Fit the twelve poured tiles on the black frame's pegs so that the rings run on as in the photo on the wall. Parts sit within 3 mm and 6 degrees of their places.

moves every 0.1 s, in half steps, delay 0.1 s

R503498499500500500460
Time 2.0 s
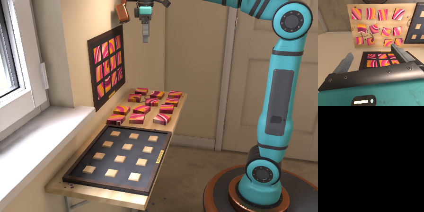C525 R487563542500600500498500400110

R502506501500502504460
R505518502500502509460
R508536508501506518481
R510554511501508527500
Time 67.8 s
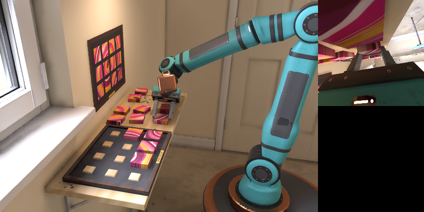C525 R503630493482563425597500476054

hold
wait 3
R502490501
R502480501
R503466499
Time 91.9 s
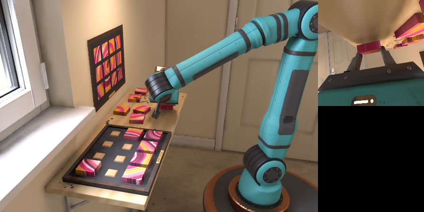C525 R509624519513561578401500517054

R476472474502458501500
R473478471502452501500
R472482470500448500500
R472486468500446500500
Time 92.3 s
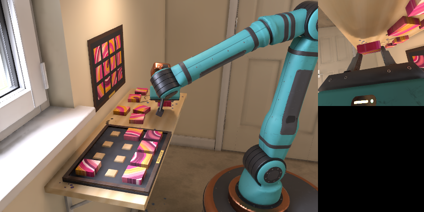C525 R505620516498561579400500498054

R471488468500446500500
R471490468499446502500
R471490468501446503500
R471492468499446502500
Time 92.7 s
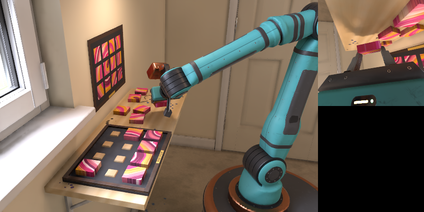C525 R500618511477561576405501470054

R471492468501446503500
R469492467499446502500
R471492466499444502500
R471492466499444502500
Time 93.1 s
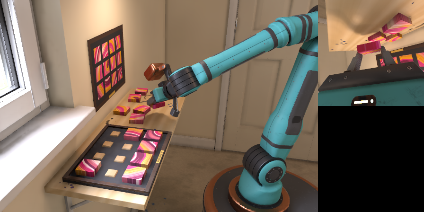C525 R495617506456560567417501444054

R471492466499444502500
R471494466499446502500
R471494466499446502500
R471494466499446502500
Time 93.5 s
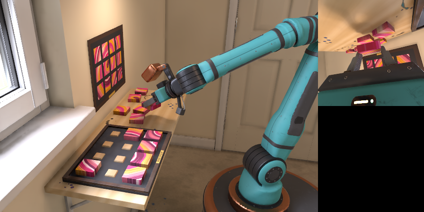C525 R491616500438560551437500423054

R471496466500446500500
R473496466500446500500
R473496466499446502500
R474494469499448502500
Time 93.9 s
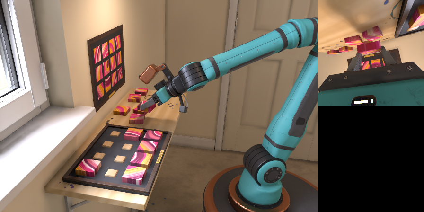C525 R486616495427561532461501408054

R476494470499452502500
R477494473499456502500
R478496475499460502500
R479496478499462502500
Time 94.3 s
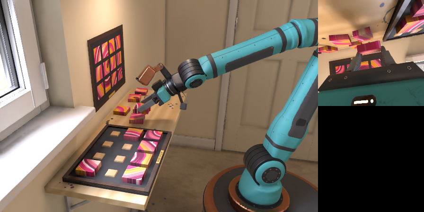C525 R482616490421561511487501401054

R481494479499464502500
R483494479499464502500
R482496477499464502500
R481498474499460502500
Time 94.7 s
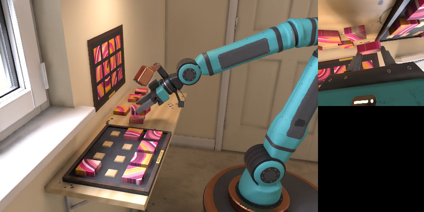C525 R479616487421561495506500400054

R477498473500456500500
R476496470499452502500
R473494466499450502500
R474496465499448502500
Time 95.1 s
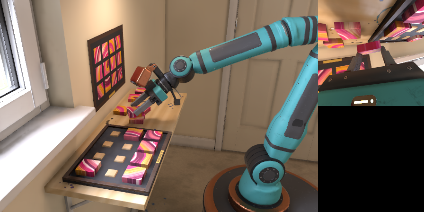C525 R475616483424561478528500404054

R474496465499446502500
R474498465500444500500
R473500466500444500500
R473500466500446500500
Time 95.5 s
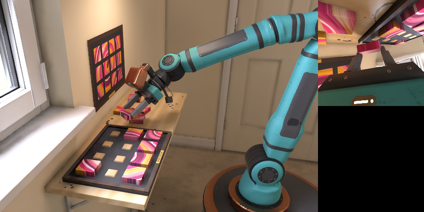C525 R471616477433561458553501415054

R475502467498446499500
R475502467498446499500
R475504467500446500500
R475506467501446498500
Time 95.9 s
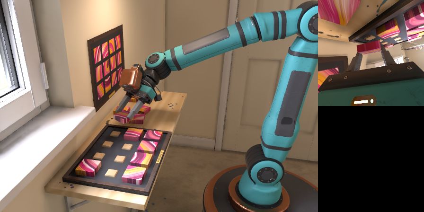C525 R467616472447561440575500434054

R477508468501446498500
R479510469501448498500
R480514472501454498500
R484516478501462498500
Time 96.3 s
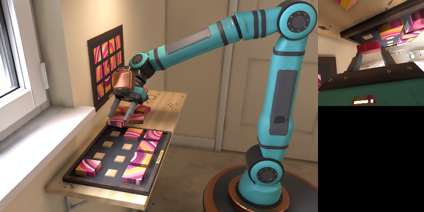C525 R463618467467561428591500458054

R487516484500472500500
R493512491
hold
hold
